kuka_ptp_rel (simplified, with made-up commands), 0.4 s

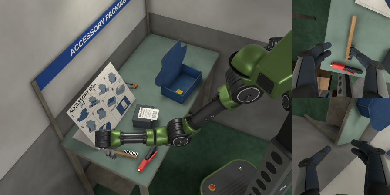R joints 27 -9 123 0 -92 -75, 490 -329 985, 68 35 -64, 28 69 67, 51, tips 0 -35 146, 12 33 147, -12 33 147. L joints 62 32 64 39 -107 79, 403 678 920, 0 0 -100, 68 -74 0, 50, tips 0 34 146, 12 -33 147, -12 -33 147. Torso joints 702. Base. Camera -386 888 2259, 57 -30 -76, -52 -85 -5

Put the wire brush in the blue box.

R: PTP_REL {A1 -0.01, A2 0.04, A3 -0.06, A4 -0.01, A5 0.00, A6 0.01}
R: GRIP(50.6)
L: PTP_REL {A1 -2.42, A2 -1.45, A3 -4.38, A4 -0.74, A5 5.35, A6 -2.59}
L: GRIP(39.8)
L: SET_thumb({thumb_x 0.0, thumb_y -4.6, thumb_z 0.1})
L: SET_index({index_x 0.0, index_y 5.2, index_z -0.1})
L: SET_middle({middle_x 0.0, middle_y 4.8, middle_z -0.1})
